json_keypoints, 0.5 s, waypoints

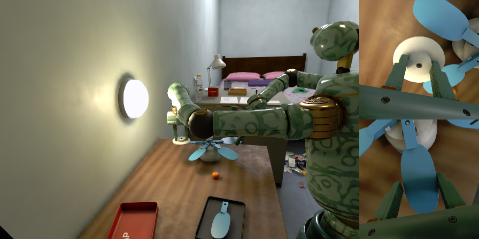R 489 86 849, 23 51 -83, 91 -42 -1, 55. L 604 323 904, 0 -1 -100, -67 -74 1, 36. Base. Camera -99 898 1317, 73 -59 -34, -64 -76 -5
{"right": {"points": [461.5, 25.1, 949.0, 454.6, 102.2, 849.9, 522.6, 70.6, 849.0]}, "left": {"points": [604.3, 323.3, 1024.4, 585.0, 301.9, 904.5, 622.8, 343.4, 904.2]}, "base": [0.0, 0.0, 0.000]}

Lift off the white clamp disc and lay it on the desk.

{"right": {"points": [461.6, 25.1, 948.9, 454.7, 102.2, 849.8, 522.7, 70.6, 848.9]}, "left": {"points": [616.8, 348.2, 929.8, 601.7, 331.2, 809.7, 632.9, 365.4, 809.8]}, "base": [0.1, 0.0, 0.000]}
